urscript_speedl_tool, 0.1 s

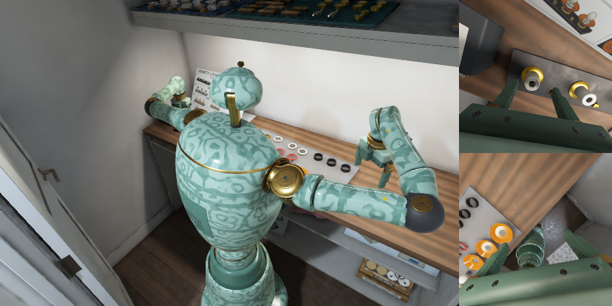R 406 685 680, -1 100 -1, 28 -1 -96, 110. L -361 840 1427, 2 100 0, 92 -2 -39, 67. Base. Camera 1772, -7 63 78, 99 10 0

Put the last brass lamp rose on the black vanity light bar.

speedl(in_tool([0.000, 0.000, 0.000, 0.00, 0.00, 0.00]), a=5) # right
rq_move(0) # right
speedl(in_tool([0.018, 0.197, -0.034, 0.01, -0.02, 0.26]), a=5) # left
rq_move(94) # left
set_base([0.000, 0.000, 0.00])
